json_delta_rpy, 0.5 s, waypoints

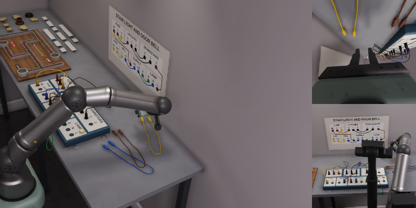R 635 -21 94, 3 75 -66, -100 4 0, 26. Base. Camera -151 -1177 1168, 49 64 -59, 83 -55 9

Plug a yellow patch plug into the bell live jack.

{"arm": {"position": {"x": 18.2, "y": -18.4, "z": -37.1}, "rotation": {"roll": 8.9, "pitch": -0.6, "yaw": -16.9}}, "base": {"forward": 0.0, "left": -0.1, "turn_left": 0.0}}
